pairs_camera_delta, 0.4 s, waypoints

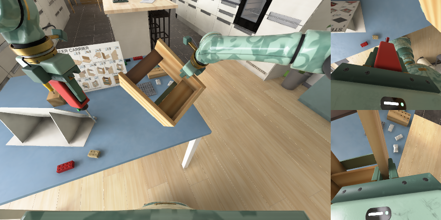R 88 -174 591, -30 11 95, 64 -71 28, 15. L -273 -45 370, 2 63 77, 96 19 -18, 42. Base. Head 0 50. Camera 632, 0 -64 -77

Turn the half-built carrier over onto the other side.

R: position x=+4 y=+29 z=-12 rotation rx=-19.0 ry=+10.1 rz=+15.7 grip=-15 | L: position x=+0 y=+0 z=-2 rotation rx=+0.1 ry=+0.0 rz=+0.0 grip=-10 | base forward=+0 left=+0 turn_left=+0.0
